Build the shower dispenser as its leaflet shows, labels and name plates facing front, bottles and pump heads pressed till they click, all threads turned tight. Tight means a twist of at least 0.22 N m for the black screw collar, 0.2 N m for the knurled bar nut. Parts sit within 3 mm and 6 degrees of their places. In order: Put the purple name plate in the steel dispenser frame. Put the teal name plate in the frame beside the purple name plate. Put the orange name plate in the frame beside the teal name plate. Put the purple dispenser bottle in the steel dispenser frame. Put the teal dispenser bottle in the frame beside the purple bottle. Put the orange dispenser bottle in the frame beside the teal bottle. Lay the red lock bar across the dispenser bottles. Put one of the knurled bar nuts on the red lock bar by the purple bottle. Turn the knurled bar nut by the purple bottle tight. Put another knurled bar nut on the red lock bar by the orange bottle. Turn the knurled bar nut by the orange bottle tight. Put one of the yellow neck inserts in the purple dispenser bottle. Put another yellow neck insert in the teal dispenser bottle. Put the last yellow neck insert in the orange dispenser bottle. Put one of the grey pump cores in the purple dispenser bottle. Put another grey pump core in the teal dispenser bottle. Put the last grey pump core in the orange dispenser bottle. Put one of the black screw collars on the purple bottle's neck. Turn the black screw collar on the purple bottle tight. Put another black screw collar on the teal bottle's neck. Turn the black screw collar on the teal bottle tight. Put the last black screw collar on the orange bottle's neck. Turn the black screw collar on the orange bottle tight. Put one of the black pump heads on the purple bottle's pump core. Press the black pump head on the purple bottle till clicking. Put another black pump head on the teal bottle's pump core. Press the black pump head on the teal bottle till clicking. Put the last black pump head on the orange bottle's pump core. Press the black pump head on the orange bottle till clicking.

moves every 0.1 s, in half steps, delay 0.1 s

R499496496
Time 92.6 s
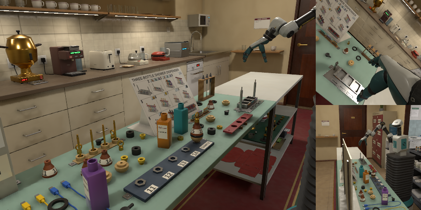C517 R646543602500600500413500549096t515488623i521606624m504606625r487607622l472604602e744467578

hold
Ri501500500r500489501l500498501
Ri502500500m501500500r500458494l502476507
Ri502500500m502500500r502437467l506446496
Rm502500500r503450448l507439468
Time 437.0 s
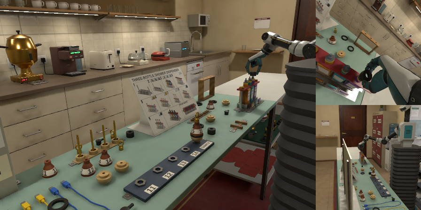C517 R652566619500600500422500562029t516525624i524569625m506568625r490543556l478542551e688523528

R499516496
R499514496
R499514496
R500512498
R500508498500506500500
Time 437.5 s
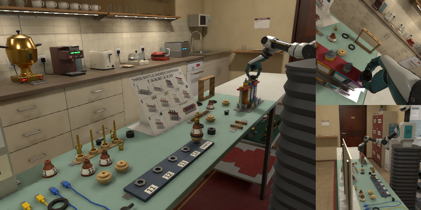C517 R652571619500600500422500562029t516525624i524569625m506568625r490543556l478542551e687524527

R499502496500534500500
R499498496500566500500
R499498496502572500500
R499496496502544500500
hold
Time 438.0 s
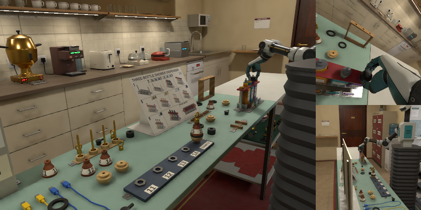C517 R652572619500600500451500587029t515525624i524569625m507568625r490543556l478542551e685531521

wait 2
Rt501512498i499494499m500495499
Rt500501500i500499500m500499500
Rt500498500i500502500m500502500
R500498498t500497500i500504500m500504500
Rt500493500i500508500m500509500r500499502l500499501
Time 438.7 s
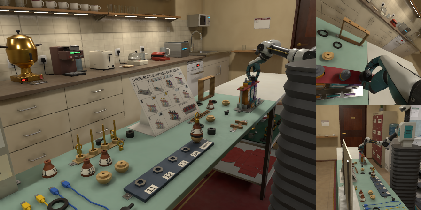C517 R652572619500600500453500588034t515522625i524572625m507571626r490543556l478542551e685531521

Rt500493500i500507500r500497503l500498504
Rt500496500i500503500m500504500r500498506l501497504
Rr500500504l501499505
R494494503r500500503
R486490514r500500502l500500503
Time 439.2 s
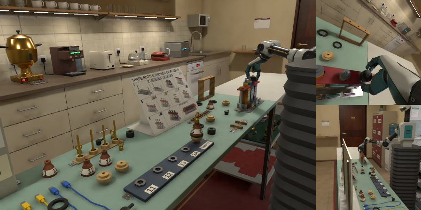C517 R652572620500600500453500588046t515516625i524577625m507577626r490541562l478539557e685530522

R477488520r500500502
R470490513r500500502l500500502
R463492510500500502500t501506499r500500502
R462492516t502511499r500500502l501500501
R472492527t502515499
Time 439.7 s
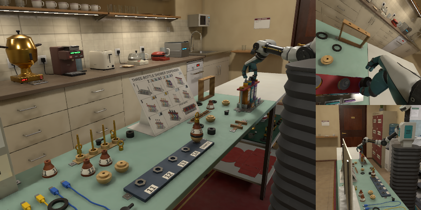C517 R646571623500600499453501588057t516505624i524577625m507577626r490541565l478539559e677526525

R490492536t499518499
R510494537t496516499
R527496530t494510499r500499500
R536498512t495504500
R538496496t497498500
